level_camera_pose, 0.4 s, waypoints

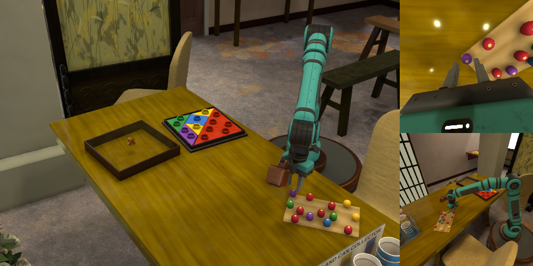R 344 985 1272, -1 100 0, 70 1 -72, 35. Base. Camera 1041, 0 51 86, 100 0 0
R586746568499600500570501428035 B500500500

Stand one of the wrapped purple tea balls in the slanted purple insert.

R586747568499600500570501428035
